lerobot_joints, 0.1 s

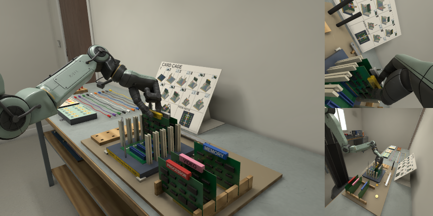R joints -30 11 100 -45 -82 10, 612 122 167, 11 -56 -82, 99 7 8, 3, tips 20 41 149, 22 74 149, 8 54 76, -14 51 67. Torso joints 785. Base. Camera 236 -585 447, 48 82 -32, 86 -51 -4
{"j1.pos": -30.4, "j2.pos": 11.1, "j3.pos": 100.3, "j4.pos": -44.6, "j5.pos": -82.2, "j6.pos": 9.6, "grip.pos": 3, "thumb_x.pos": 19.8, "thumb_y.pos": 41.3, "thumb_z.pos": 148.7, "index_x.pos": 21.6, "index_y.pos": 74.2, "index_z.pos": 149.1, "middle_x.pos": 8.2, "middle_y.pos": 53.5, "middle_z.pos": 75.6, "ring_x.pos": -13.6, "ring_y.pos": 51.2, "ring_z.pos": 67.3, "t1.pos": 784.9, "forward.pos": 0.0, "left.pos": 0.0, "turn_left.pos": 0.0}

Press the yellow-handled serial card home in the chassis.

{"j1.pos": -30.4, "j2.pos": 11.6, "j3.pos": 101.5, "j4.pos": -44.4, "j5.pos": -83.6, "j6.pos": 8.3, "grip.pos": 4, "thumb_x.pos": 19.8, "thumb_y.pos": 39.3, "thumb_z.pos": 148.7, "index_x.pos": 20.7, "index_y.pos": 74.3, "index_z.pos": 150.0, "middle_x.pos": 8.2, "middle_y.pos": 52.5, "middle_z.pos": 80.1, "ring_x.pos": -13.6, "ring_y.pos": 48.7, "ring_z.pos": 72.8, "t1.pos": 784.9, "forward.pos": -0.1, "left.pos": 0.0, "turn_left.pos": 0.0}
